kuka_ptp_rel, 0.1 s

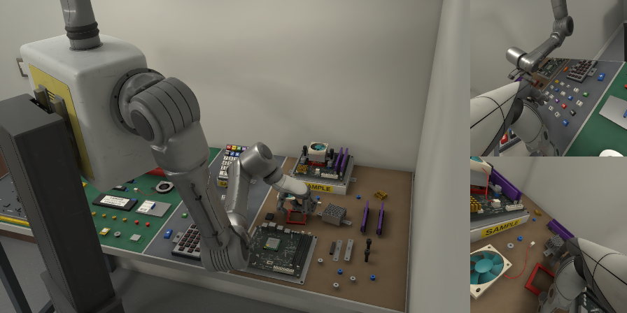R joints 9 8 -39 96 -27 -100 90, 518 -173 21, 2 -2 -100, 59 -81 3, 36, tips 13 15 126, 16 87 127, 7 47 80, -11 43 71. L joints 26 71 -63 139 58 -42 -12, 379 193 133, 0 0 -100, -14 99 -1, 104, tips 9 10 133, 25 -112 135, 7 -113 135, -11 -113 131. Torso joints 907. Base. Camera -307 -903 880, 54 67 -51, 75 -66 -7

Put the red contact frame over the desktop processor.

R: PTP_REL {A1 -0.11, A2 -0.03, A3 -0.06, A4 -0.46, A5 -0.06, A6 0.45, A7 0.26}
R: GRIP(35.9)
